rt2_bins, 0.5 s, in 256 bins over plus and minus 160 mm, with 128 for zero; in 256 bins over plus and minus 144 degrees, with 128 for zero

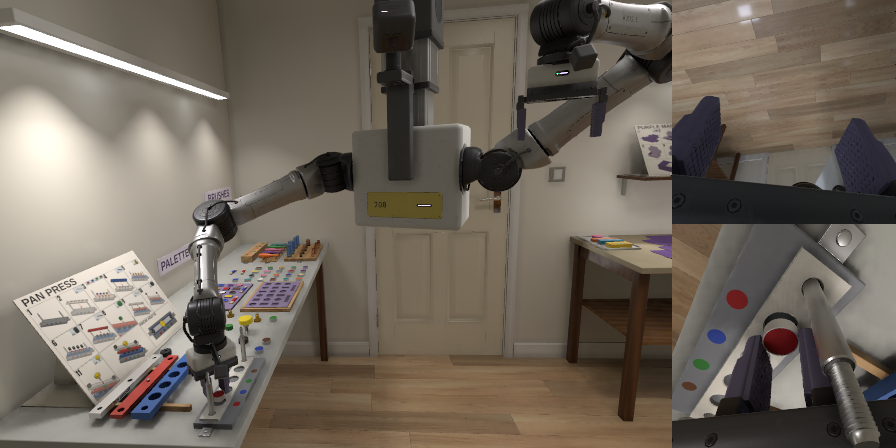R 529 -306 826, 0 0 -100, 91 -41 0, 25. L 342 336 1347, 0 0 -100, 0 -100 0, 94. Base. Camera 1069 288 1333, -88 -44 -19, -44 90 -5

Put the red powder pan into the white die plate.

0 128 128 118 128 128 128 152 128 128 128 128 128 128 0 128 128 128
